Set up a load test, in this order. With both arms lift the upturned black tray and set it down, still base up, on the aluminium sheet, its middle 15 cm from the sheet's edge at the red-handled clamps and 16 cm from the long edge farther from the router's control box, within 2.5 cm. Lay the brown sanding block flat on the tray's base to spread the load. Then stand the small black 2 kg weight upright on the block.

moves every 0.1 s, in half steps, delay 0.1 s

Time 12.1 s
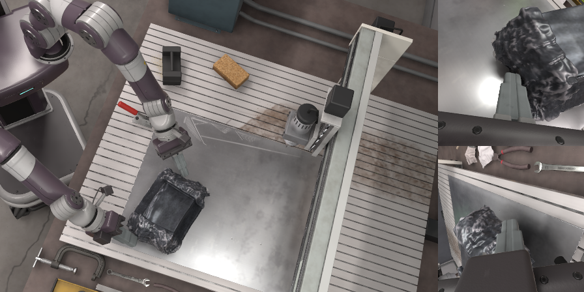C568 R484871324570566472431572495000e391807376 L517873374534571438412500452000e459777434

R509500545500528500500 L548500501500532500500
R511502541500522498500 L538508501498526500500
R511506537502518498500 L534512498498524500500
R510514533500518498500 L528518498500522500500
R508530529498516498500 L522534500500518500500
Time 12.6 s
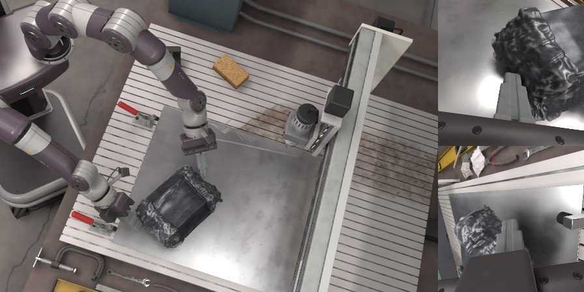C568 R486874335560567456431571514000e394809389 L530876374516571432403500477000e475787436

R504540522498512498500 L516544499498514500500
R503540512 L506542498
R502532506 L496534500500502500500
R498522504 L492522499
R498510504 L494512500
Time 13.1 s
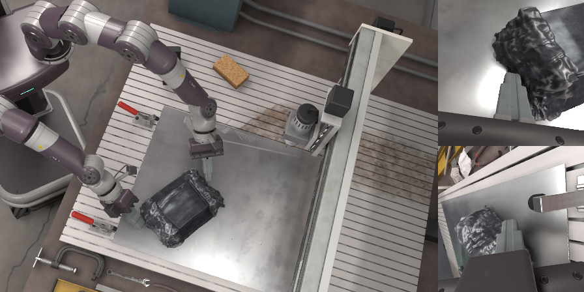C568 R487885337558566452432571517000e394820392 L533886374512571431402500483000e480797435

hold
R502498502
hold
hold
R490484493 L505492510
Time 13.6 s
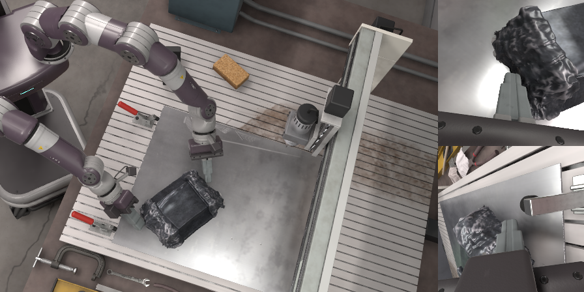C568 R487886337558566452432572517000e394821392 L533887374512571431402500483000e480797435

R483470487e495464490 L514482523e506502506
R485448489 L514456527
R488428493500500498510 L508432527500500500510
R482412493500500498506 L507430545500494500500
R471412492502500500525 L509442571500488500519
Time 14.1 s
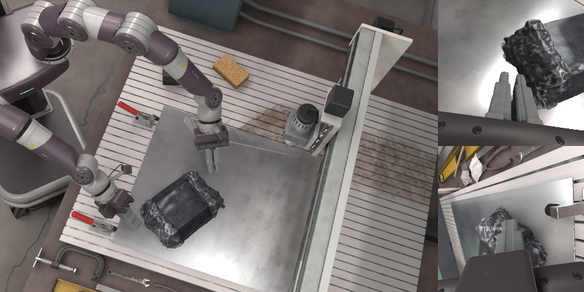C568 R483870334559565452433573517002e391807391 L537875381513571431402500481010e479789441

R447424490e488456497 L513466595500484500500e497456548
R423440484500500502533 L516492613500478500518
R409454483 L515504619500476500500
R403460481500500500521 L513506621502476500518
R403462481 L513506621502476500500
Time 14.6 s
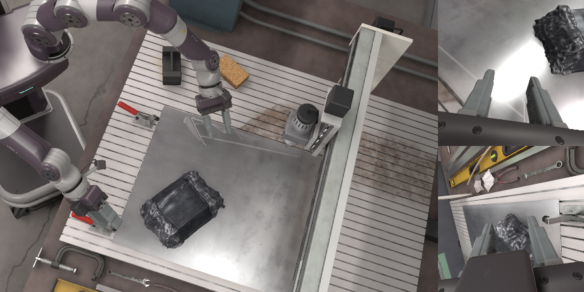C568 R463854330559565452433573516068e375789392 L542872411527571434407500462064e478781456

R405464481502502502519 L515506621500476500519
R411462480 L515506621500474500500
R417464480500500502508 L515506623502474500510
R435474485 L513506621502476500500
R453484491 L513506621500476500500
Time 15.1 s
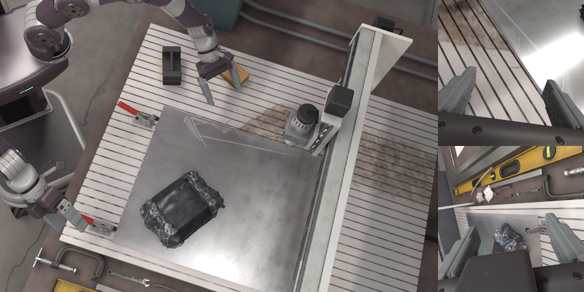C568 R443846326558565451433572517094e365773392 L546874441540571441417500444093e477780469

R472492494e471522510 L514504615500476500500
Re537414463 L513504603502478500500
Re545408459 L509502577502484500500
Re545408459 L504502550502490500500
Re543408459 L502500524502494500500
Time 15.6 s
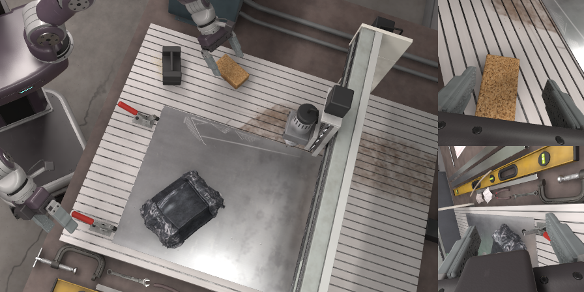C568 R439844325559566452433572517094e359775395 L550875468550571450429500429093e476783484

Re543408461
Re543408461
Re543408461
Re543408461
Re543408461
Re543408459
R496498498e500500498
Re543408459
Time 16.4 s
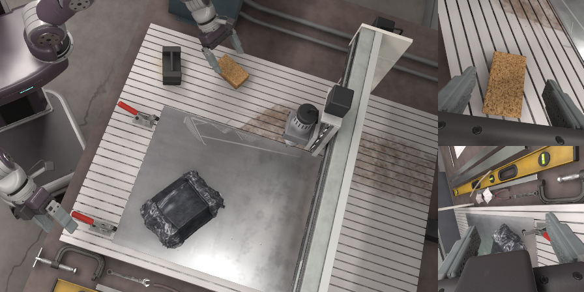C568 R439844325559566452433572517094e359775395 L550875469550571451430500429093e476783484

Re543408459
R498498500e543408459
Re543408461
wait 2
L504510496
L511524491
L513532489
L513534489
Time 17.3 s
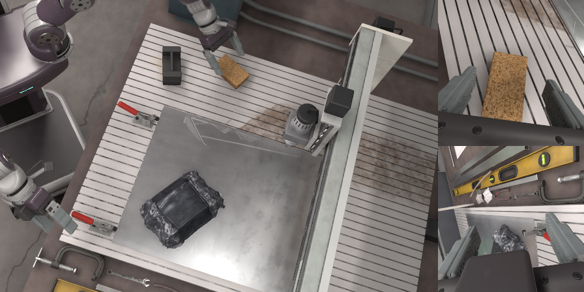C568 R439844325559566452433572517094e359775394 L552879467550571451430500429093e478787483

L509532491
L506524494500500498495
L502516498
L498508500
L496502500
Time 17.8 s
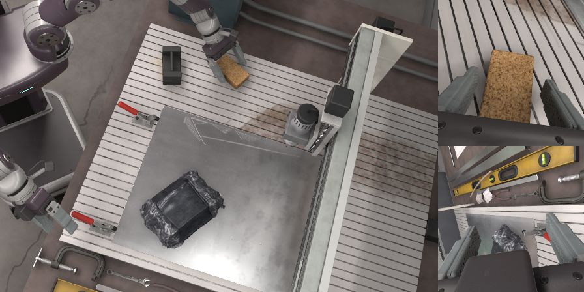C568 R439844325559566452433572517094e359775394 L554887465550571451430500429088e481792483

hold
L498498500
L498498502500500500460
L498498502500500500460
L498496500500500500460
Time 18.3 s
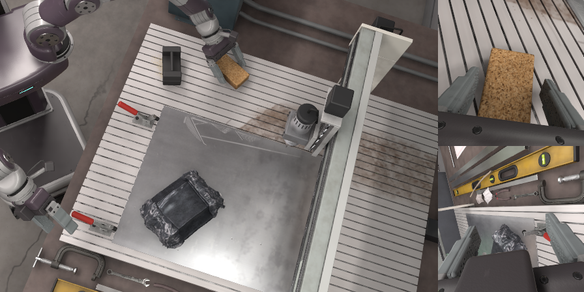C568 R439844325559566452433572517094e359775394 L554887465550571451430500429070e481792483

L498500500498500500490
L498500500498500500490
L498500500500500500490
hold
L498500500498500500500
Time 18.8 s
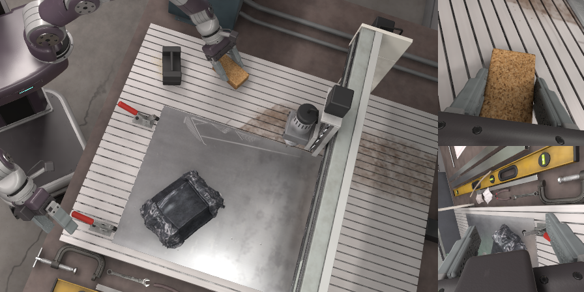C568 R439844325559566452433572517094e359775394 L554887465550571451430501429063e481792483

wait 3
L498476500
L498450500
L496420498
L493404489500500500490
L485410461500502500490
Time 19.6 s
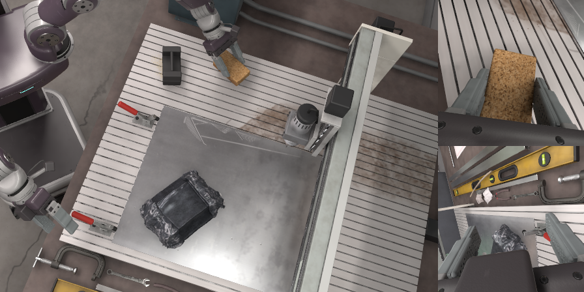C568 R439844325558566452433572517094e359775394 L554877465551571451430500428061e478785482

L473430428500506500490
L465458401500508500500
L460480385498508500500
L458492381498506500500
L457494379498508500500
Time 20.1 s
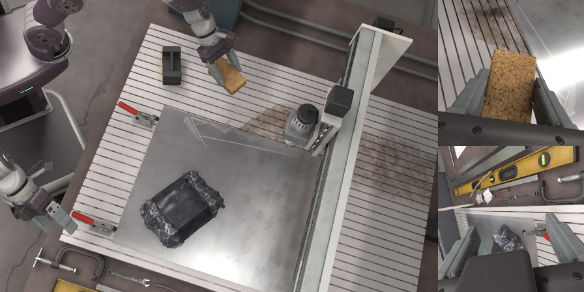C568 R439844325558566452433572517094e359775394 L546862441548571449427500432061e468771467

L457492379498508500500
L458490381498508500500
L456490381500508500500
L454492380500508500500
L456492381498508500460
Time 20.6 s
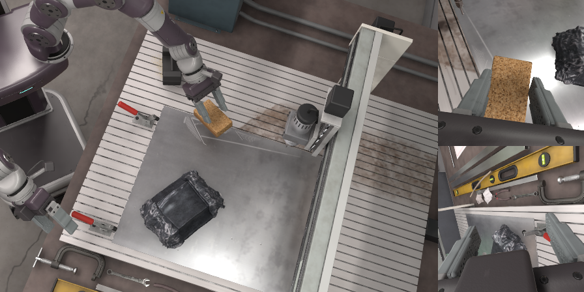C568 R439844325558566452433572517094e359775394 L535861408545571446423501437051e462768451

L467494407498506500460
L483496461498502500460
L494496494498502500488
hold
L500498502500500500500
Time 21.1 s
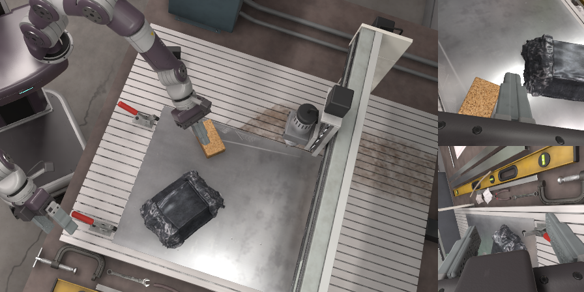C568 R439844325559566452433572517094e359775394 L529860393543571444421500439000e460769445

hold
hold
L499508512500504500522
L502518524500508500540
L504524528500508500533
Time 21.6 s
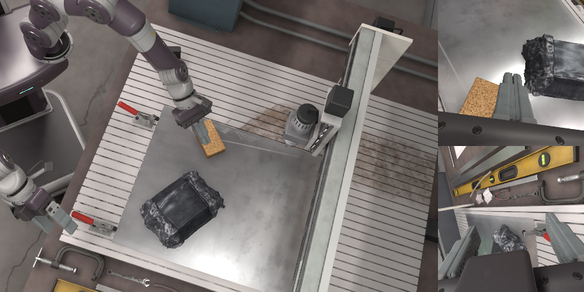C568 R439844325559566452433572517094e359775394 L529861394542571444420500440015e461769446

L504526530500510500533
L504526530500510500500
L502528530500510500519
L502528532500510498500
L504528534500510498500
